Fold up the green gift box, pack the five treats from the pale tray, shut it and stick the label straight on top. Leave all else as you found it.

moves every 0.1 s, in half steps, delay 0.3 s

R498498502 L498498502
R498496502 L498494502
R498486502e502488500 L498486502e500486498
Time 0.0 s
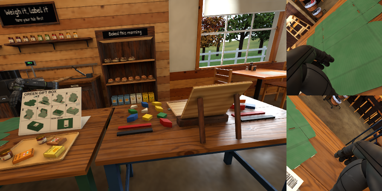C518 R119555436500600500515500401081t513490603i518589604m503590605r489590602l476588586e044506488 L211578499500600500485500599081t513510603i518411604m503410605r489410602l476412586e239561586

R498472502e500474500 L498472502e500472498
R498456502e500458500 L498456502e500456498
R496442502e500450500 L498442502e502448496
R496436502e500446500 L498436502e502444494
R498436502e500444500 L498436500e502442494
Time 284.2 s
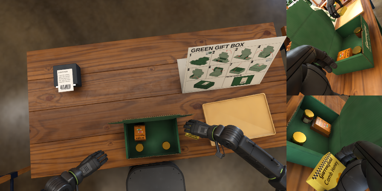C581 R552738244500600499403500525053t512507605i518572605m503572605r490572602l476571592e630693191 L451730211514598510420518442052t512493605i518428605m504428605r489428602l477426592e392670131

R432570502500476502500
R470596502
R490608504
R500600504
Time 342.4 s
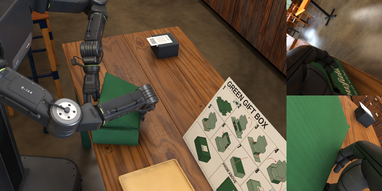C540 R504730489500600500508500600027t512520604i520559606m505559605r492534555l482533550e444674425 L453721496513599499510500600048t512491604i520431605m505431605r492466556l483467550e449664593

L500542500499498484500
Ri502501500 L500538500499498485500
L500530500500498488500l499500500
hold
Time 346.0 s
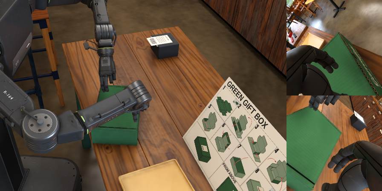C540 R495707462501600500507500600027t512520604i520559605m505559605r492534556l482533550e434664402 L467710514508600499495501600048t512491604i519430606m505431605r492466556l481468550e443655605

L516478589500484508500
hold
hold
L499498504
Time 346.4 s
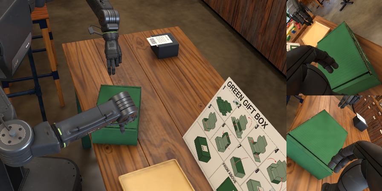C540 R486704447501600500507500600027t512520604i520559605m505559605r492534556l482533550e422661390 L470705534502600500482500598048t512491604i519430606m505431605r492466556l481468550e429651618

hold
hold
hold
R498500500
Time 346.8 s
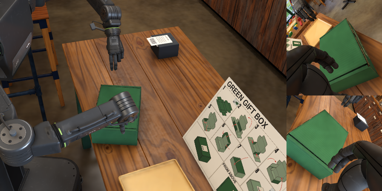C540 R486704447500600500507500600027t512520604i520559605m505559605r492534556l482533550e422661390 L471704538500600500480500598048t512491604i519430606m505431605r492466556l481468550e425650621

L500500502
hold
hold
hold
hold
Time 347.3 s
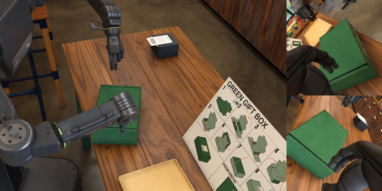C540 R486704447500600500507500600027t512520604i520559605m505559605r492534556l482533550e422661390 L471704538500600500480500598048t512491604i519430606m505431605r492466556l481468550e425650621

R498492500e502490500 L498492500e504488499
R498480500e502478500 L498480500e504478499
R498464500e502464500 L498464500e504462499
R498450502e502454500 L498450500e502456498
R498440502e504450501 L498442502e500448498
R498440500e502450502 L498442502e502450498
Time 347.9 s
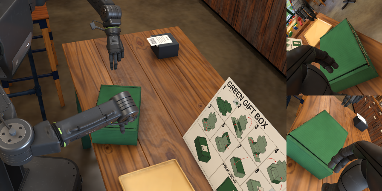C540 R486703447500600500507500600027t512520604i520559605m505559605r492534556l482533550e422660389 L472703538500600500480500598048t512491604i519430606m505431605r492466556l481468550e425648621

R498442500e502448502 L498442500e502448498
R498444500e502446502 L498444500e502446498
R498444500e502444502 L498444500e505444497
R498442500e502444502 L498440500e502444498
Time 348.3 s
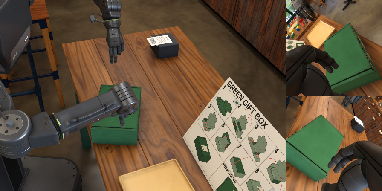C540 R486694447500600500507500600027t512520604i520559605m505559605r492534556l482533550e422652389 L472695539500600500480500598048t512491604i519430606m505431605r492466556l481468550e425640621

R496442499e502442502 L498440500e502444498
R496440499e502442500 L498440500e502442498
R496446499e502446500 L498446500e502446498
R498448500e504450503 L498448500e502450498
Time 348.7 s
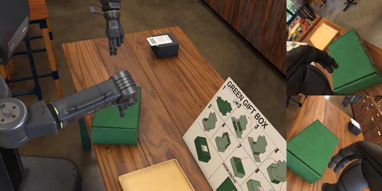C540 R487685447500600500507500600027t512520604i520559605m505559605r492534556l482533550e422643389 L472685538500600500480500598048t512491604i519430606m505431605r492466556l481468550e425631621

R498446502e504448503 L498446500e502448498
R498446502e504446503 L498446500e502446498
R498446502e504446503 L496446499e502446498
R498450500e502448502 L496452499e502448498
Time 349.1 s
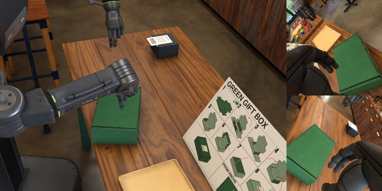C540 R486676447500600500507500600027t512520604i520559605m505559605r492534556l482533550e422633389 L472676538500600500480500598048t512491604i519430606m505431605r492466556l481468550e425622621

R498462500e502456502 L496462499e505454497
R498476500e502472502 L498476500
hold
hold
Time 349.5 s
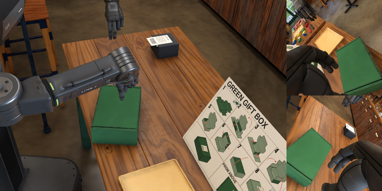C540 R486667447500600500507500600027t512520604i520559605m505559605r492534556l482533550e422624389 L472667538500600500480500598048t512491604i519430606m505431605r492466556l481468550e425613621

hold
L498498502
hold
hold
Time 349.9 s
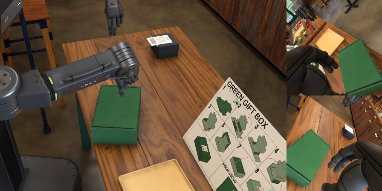C540 R486665447500600500507500600027t512520604i520559605m505559605r492534556l482533550e422621389 L472664538500600500480500598048t512491604i519430606m505431605r492466556l481468550e425609621

L516522542516524499500t501497500i500503499m500502500l501499500
L536548583535548499500t501492500m500504500r500500499
L552568615547566498500t500498500i500501500m500502500
L555574626552572496500t500499500i500501500m500502500
L555576630553574491500t500490499i500506500m500505499r500500499l500500499
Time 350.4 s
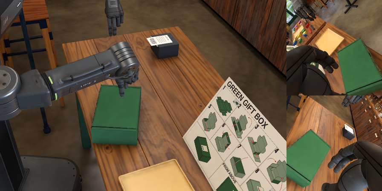C540 R486664447500600500507500600027t512520604i520559605m505559605r492534556l482533550e422621389 L472665540501600502482498598047t512490604i519431606m505431605r492466556l482468550e425609620

L552576631552574486500t500499500i500502500m500502500r500500501l500501500
L550576633551576480500t500493499i500504500m500504499r501500500e517508485
L550578635548576475500t500503500i501500500m500500501r500500501l500500501
L551578637545576469500
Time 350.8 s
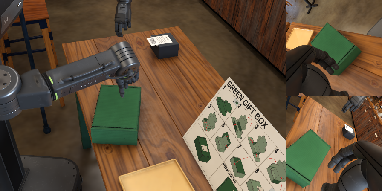C540 R487664447500600500507500600027t512520604i520559605m505559605r492534556l482533550e422621389 L481677560508596527520472594037t513485604i519435605m505435605r492466555l482467550e430611617

L551580639542574464500i500499500
L551578639539574459500
L547580638535574458500
L542578623529566461500r500500499
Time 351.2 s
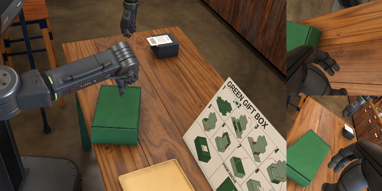C540 R486664447500600500507500600027t512520604i520559605m505559605r492534556l482533550e422621389 L491690583535584542550445567034t513483604i520437605m505437605r492466556l482467550e432613616

L534578601523556468500
L525578568515538477500e509532486
L515578538e519536475
L507578516
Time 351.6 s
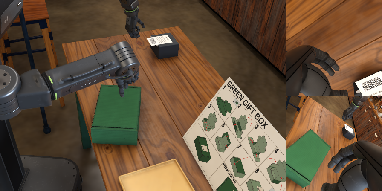C540 R486664447500600500507500600027t512520604i520559605m505559605r492534556l482533550e422621389 L501703605568564536556423532036t513484604i520436605m505437606r492466556l482467550e427617618

L503572505
L500552500
hold
hold
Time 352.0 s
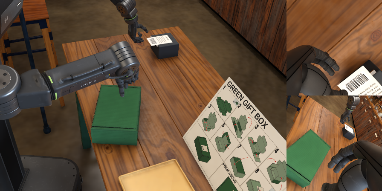C540 R486664447500600500507500600027t512520604i520559605m505559605r492534556l482533550e422621389 L505716614579555528552417518036t513485604i520436605m505437606r492466555l482467550e429623615

hold
hold
hold
hold
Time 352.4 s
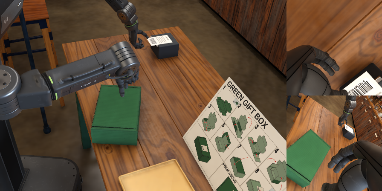C540 R486664447500600500507500600027t512520604i520559605m505559605r492534556l482533550e422621389 L505723614579555527552416518036t513485604i520436605m505437606r492466555l482467550e431627612

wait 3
L511506508
L523514519
L530516523
L531510519
L530504512
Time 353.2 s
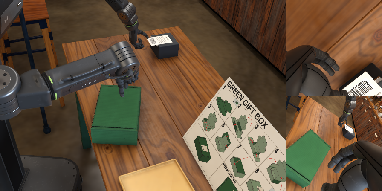C540 R486664447500600500507500600027t512520604i520559605m505559605r492534556l482533550e422621389 L506723615579555527552416518036t513485604i520436605m505437606r492466555l482467550e432627612

L525502509
L515500505
hold
hold
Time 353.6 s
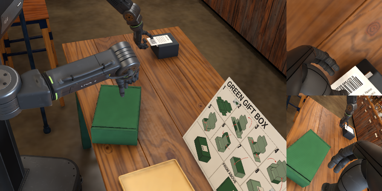C540 R487664447500600500507500600027t512520604i520559605m505559605r492534556l482533550e422621389 L512726618579555527552416518036t513485604i520436605m505437606r492466555l482467550e435632607

L498498500t500498500i500502500m500504499
Lt500495500i500505500m500506499
hold
Lt500496500i500504500m500505500
Lt500497500i500504500m500504500
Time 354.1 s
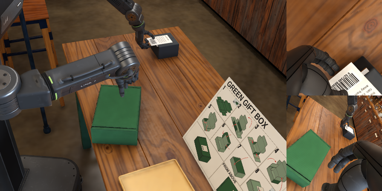C540 R486664447500600500507500600027t512520604i520559605m505559605r492534556l482533550e422621389 L513726619579555527552416518035t513484604i520437605m505438606r492466555l482467550e436633604

Lt500497500i500504500m500504500
Lt500497500i500504500m500504500
Lt500497500i500504500m500504500
Lt500497500i500505500m500504500
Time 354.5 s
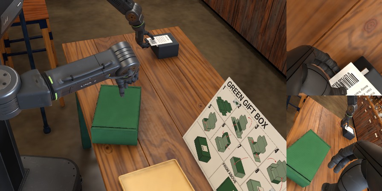C540 R486664447500600500507500600027t512520604i520559605m505559605r492534556l482533550e422621389 L513726619579555527552416518023t513479604i520443605m505445605r492466555l482467550e436633604

Lt500496500i500505500m500505500
Lt500496500i500505500m500504500
Lt500496500i500505500m500505500
Lt500496500i500505500m500505500
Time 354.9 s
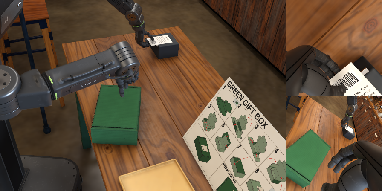C540 R486664447500600500507500600027t512520604i520559605m505559605r492534556l482533550e422621389 L513726619579555527552416518015t513476604i520448605m505449605r492466555l482467550e436633604

Lt500496500i500505500m500505500
Lt499496500i500504500
Lt500499500m500501500
Lt500495498i499503498m499502498l500500499
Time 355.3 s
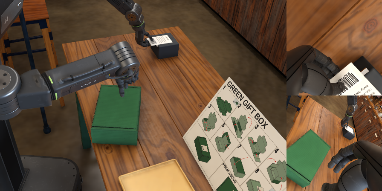C540 R486664447500600500507500600027t512520604i520559605m505559605r492534556l482533550e422621389 L513726619579555527552416518004t513471604i520454606m505455605r492466555l482467550e436633604

Lt501489496i498506497m499504497r500500498l501500498
L498496498t502485494i498506497m499506496
L493490496r500500497l501500498
L487480495m500506497l501500498
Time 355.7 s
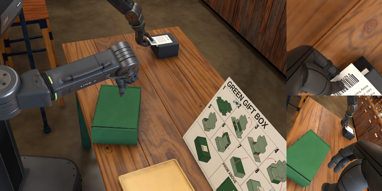C540 R486664447500600500507500600027t512520604i520559605m505559605r492534556l482533550e422621389 L513726619579555528552416518000t513470605i520457606m505458605r492466555l482467550e436633604

L479472492t501487495r500500498
L473462490r500500498l500500498
L471454490r500500498l500500498
L471448490
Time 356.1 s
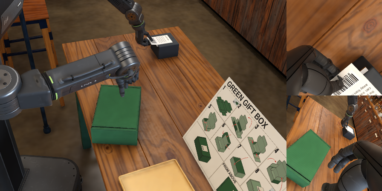C540 R487664447500600500507500600027t512520604i520559605m505559605r492534556l482533550e422621389 L513725619579555527552416518000t513468604i519458605m505458604r492466552l483467547e436632605

L471446492r500500498l500500498
L475444493
L479440494e475460530
L483438494e481460525
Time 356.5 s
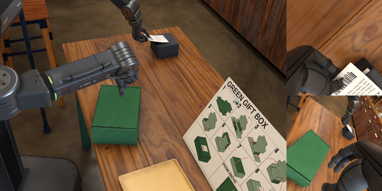C540 R486664447500600500507500600027t512520604i520559605m505559605r492534556l482533550e422621389 L509718617579555528552416518000t513467603i519458605m505459604r492467550l482467545e432626612

L485436495t500488496m499505498r500499499l500499499
L487440495
L491456496
hold
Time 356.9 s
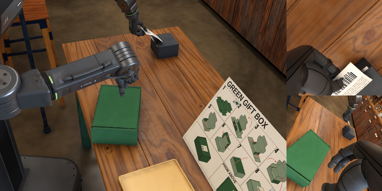C540 R486664447500600500507500600027t512520604i520559605m505559605r492534556l482533550e422621389 L505709616579555528552416518000t513467603i519458605m505459604r492467549l482467544e427619618

Lm500506497r499499499l500499500
hold
hold
L482498447502506498500
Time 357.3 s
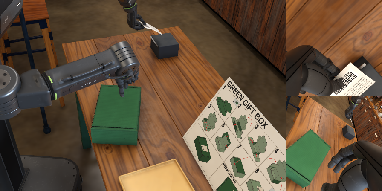C540 R486664447500600500507500600027t512520604i520559605m505559605r492534556l482533550e422621389 L504701616579555528552416518000t513467604i519458605m505459605r492466548l482466543e424615621

L464498397502512498500
L453496355503516496500
L451496343503518496500
L450498338505518497500
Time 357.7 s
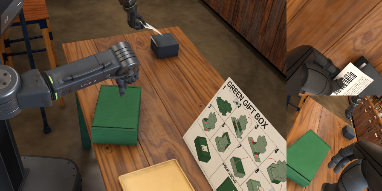C540 R487664447500600500507500600027t512520604i520559605m505559605r492534556l482533550e422621389 L504701614579555527552416517000t513467604i519458605m506459605r491465547l482465543e424615621

R498508502t500501500m500499500 L450498338505518497500
R494552511500500498500 L452498339503518496500e552524458
R489602522501500496500i500499500 L451498341502518498500
R485640532499500494500 L451498341502518498500
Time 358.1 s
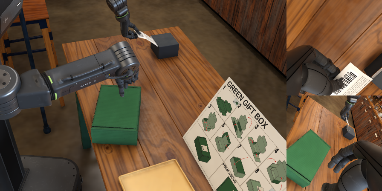C540 R486664447500600500507500600027t512520604i520559605m505559605r492534556l482533550e422621389 L496700589582553521552415510000t513467604i519458605m506459605r491465547l482465543e426617619

R486652538499498494500 L449500340502518498500
R494642550499498494500 L449502340503518496500
R501624562499500494500e522558550 L449504340503518496500e566542397
R516598579499500494500e536548563 L449504340503518496500e577520375
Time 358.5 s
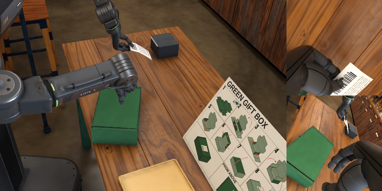C540 R486677450501600500507500600025t512520604i520558605m505558605r492534556l482533550e422626391 L489700562585551513551414503000t513467604i519458605m506459605r491465547l482465543e435621611

R526576591499500494500 L449504340503518496500e586494352
R534560601 L449504340503518496500e584474332
R536550601499500496500 L451506345503518496500e570466322
R527532575 L453506353502516498500e545476332
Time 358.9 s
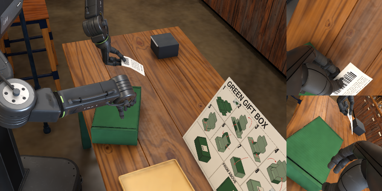C540 R486699459504600500507500600025t512521604i520558605m505558605r492534556l482533550e424636399 L481701535587550505550413496000t513467604i519458605m506459605r491465547l482465543e446628595

R513514544501500496500 L458512369502514498500e520498355
L467528405500510498500
L477540442500508500500
L488536477t499488495i499505498r500499500
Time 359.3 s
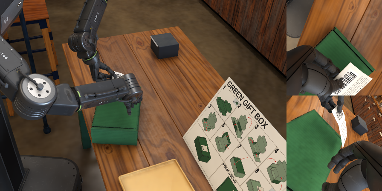C540 R492709475505600500506500600025t512521604i520558605m505558605r492534556l482533550e432642412 L474702509588547497547412490000t513467604i519458605m506459605r491465547l482465543e459624567

hold
hold
hold
hold
